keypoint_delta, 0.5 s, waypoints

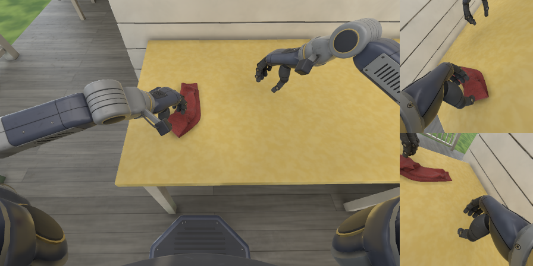R 214 409 442, -5 100 5, -65 -7 76, 43, tips 15 18 125, 21 76 125, 4 76 126, -12 77 121, -28 78 109. L -75 447 335, 9 99 12, -58 15 -80, 44, tips 15 -17 124, 21 -76 125, 4 -76 125, -13 -76 121, -27 -79 110. Base. Head 0 58. Camera 1312, 0 85 53, 100 0 0

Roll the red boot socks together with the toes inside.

R501500500502501497497500504t500500500i500500500m500499500r500500500l500499500 L495523492503500510505499497t500499500i500502500m500501500r500500500l500501500 E499500
